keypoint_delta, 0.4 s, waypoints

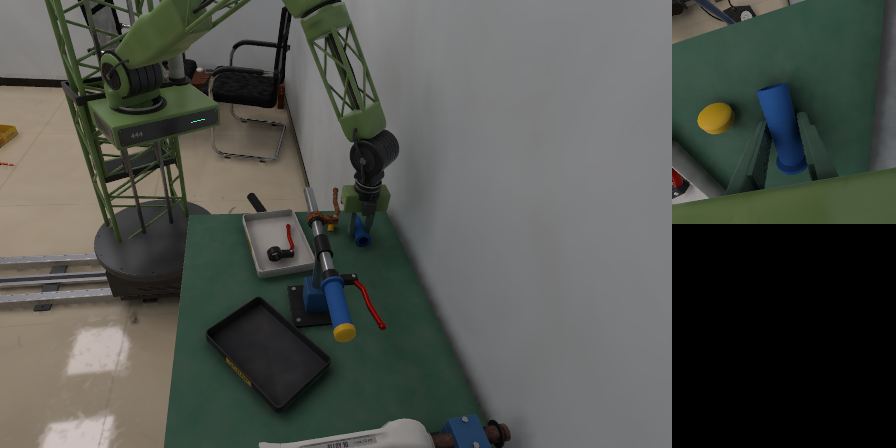R 141 686 817, 0 100 0, 98 0 21, 33. Camera 694, 8 63 77, 99 -12 0

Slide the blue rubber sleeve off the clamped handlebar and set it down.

R500501500494499498507499501
